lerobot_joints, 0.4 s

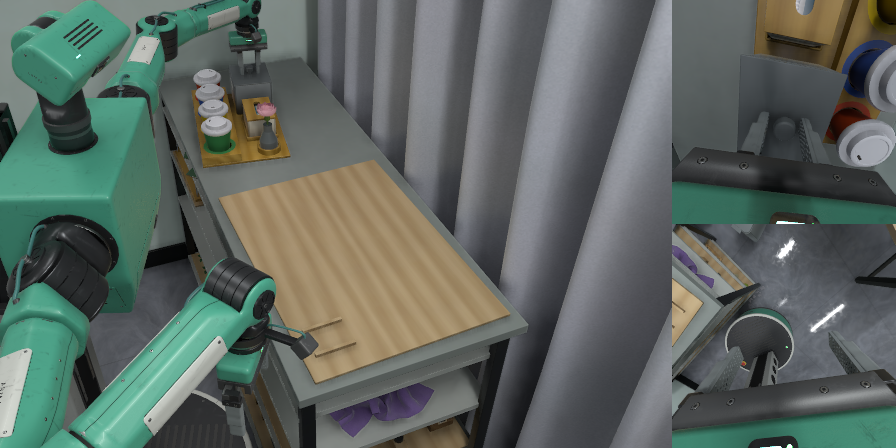R joints 121 85 -102 136 -74 102 -114, 356 -371 260, -1 0 -100, -23 -97 0, 110. L joints 88 93 -95 39 95 -85 -133, 271 962 125, -1 0 -100, -98 -19 1, 38. Torso joints 625. Base. Camera 450 -998 1080, 4 78 -63, 100 -4 1
{"right_j1.pos": 121.5, "right_j2.pos": 85.0, "right_j3.pos": -102.1, "right_j4.pos": 135.9, "right_j5.pos": -73.7, "right_j6.pos": 101.6, "right_j7.pos": -114.4, "right_grip.pos": 100, "left_j1.pos": 87.6, "left_j2.pos": 92.9, "left_j3.pos": -95.2, "left_j4.pos": 39.3, "left_j5.pos": 95.4, "left_j6.pos": -85.5, "left_j7.pos": -132.9, "left_grip.pos": 35, "t1.pos": 624.9, "forward.pos": 0.0, "left.pos": 0.0, "turn_left.pos": 0.0}

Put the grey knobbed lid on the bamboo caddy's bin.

{"right_j1.pos": 121.5, "right_j2.pos": 85.0, "right_j3.pos": -102.1, "right_j4.pos": 135.9, "right_j5.pos": -73.7, "right_j6.pos": 101.6, "right_j7.pos": -114.5, "right_grip.pos": 100, "left_j1.pos": 89.4, "left_j2.pos": 93.4, "left_j3.pos": -91.2, "left_j4.pos": 39.9, "left_j5.pos": 90.9, "left_j6.pos": -89.1, "left_j7.pos": -132.5, "left_grip.pos": 35, "t1.pos": 625.0, "forward.pos": 0.0, "left.pos": 0.0, "turn_left.pos": 0.0}
